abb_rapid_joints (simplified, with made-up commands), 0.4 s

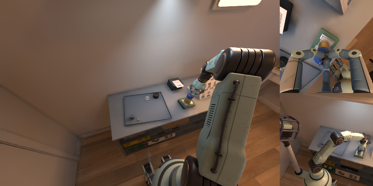R joints 43 37 84 7 53 132, 406 -391 931, 0 -1 -100, -100 -2 0, 11, tips 0 -14 131, 12 6 131, -12 7 131. Torso joints 268. Base. Camera 48 187 1515, 64 -20 -74, -30 -95 0
MoveAbsJ [42.9,37.1,83.6,6.7,53.1,132.3], v10, fine, tool0;
g_MoveTo 11.1;
Set_thumb [0.0,-13.6,131.2];
Set_index [12.1,6.0,130.7];
Set_middle [-11.6,7.1,131.0];
Set_torso [267.9];
Set_base [0.0,0.0,0.0];

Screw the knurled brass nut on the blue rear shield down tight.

MoveAbsJ [43.0,37.0,83.8,7.0,52.9,89.2], v10, fine, tool0;
g_MoveTo 12.0;
Set_thumb [0.0,-13.6,131.0];
Set_index [12.5,6.3,130.5];
Set_middle [-11.8,7.4,130.8];
Set_base [-0.2,0.0,0.0];
